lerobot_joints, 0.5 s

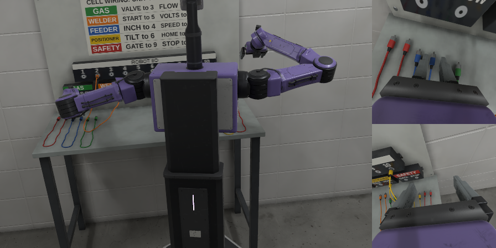R joints 98 72 102 125 45 76 25, 555 -224 1109, 79 18 -59, 23 -97 0, 94. L joints 109 119 61 97 73 39 -16, 406 685 848, 68 19 -70, 27 -96 0, 30. Torso joints 702. Base. Camera -1446 -211 1628, 90 16 -41, 15 -99 -6
{"right_j1.pos": 98.4, "right_j2.pos": 71.7, "right_j3.pos": 102.0, "right_j4.pos": 125.3, "right_j5.pos": 45.4, "right_j6.pos": 76.2, "right_j7.pos": 25.2, "right_grip.pos": 100, "left_j1.pos": 109.2, "left_j2.pos": 119.2, "left_j3.pos": 60.7, "left_j4.pos": 97.0, "left_j5.pos": 72.8, "left_j6.pos": 39.3, "left_j7.pos": -15.6, "left_grip.pos": 32, "t1.pos": 701.5, "forward.pos": 0.0, "left.pos": 0.0, "turn_left.pos": 0.0}

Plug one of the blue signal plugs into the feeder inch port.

{"right_j1.pos": 98.4, "right_j2.pos": 71.8, "right_j3.pos": 102.0, "right_j4.pos": 125.3, "right_j5.pos": 45.4, "right_j6.pos": 76.2, "right_j7.pos": 25.2, "right_grip.pos": 100, "left_j1.pos": 112.6, "left_j2.pos": 114.9, "left_j3.pos": 53.5, "left_j4.pos": 91.0, "left_j5.pos": 78.4, "left_j6.pos": 35.0, "left_j7.pos": -19.0, "left_grip.pos": 32, "t1.pos": 701.6, "forward.pos": 0.0, "left.pos": 0.0, "turn_left.pos": 0.0}
